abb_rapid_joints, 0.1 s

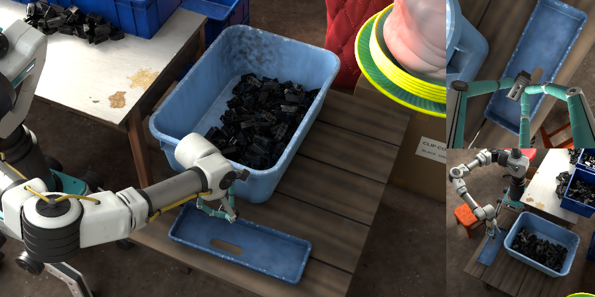R joints 119 22 -110 89 -87 58 -21, 661 59 144, 14 20 -97, -3 -98 -21, 16, tips 0 -18 197, 3 12 195, -3 12 195. Torso joints 91. Camera 996 -649 1329, -28 58 -76, 91 41 -2
MoveAbsJ [118.9,22.1,-110.3,89.0,-87.2,58.0,-20.9], vmax, fine, tool0;
g_MoveTo 15.6;
Set_thumb [0.0,-18.1,197.1];
Set_index [3.3,11.8,195.2];
Set_middle [-3.3,11.8,195.3];
Set_torso [91.4];

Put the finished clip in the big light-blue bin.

MoveAbsJ [123.8,29.2,-107.2,101.0,-92.4,52.3,-13.7], vmax, fine, tool0;
g_MoveTo 44.8;
Set_thumb [0.0,20.0,181.0];
Set_index [-28.2,-16.7,173.7];
Set_middle [28.1,-16.7,173.8];
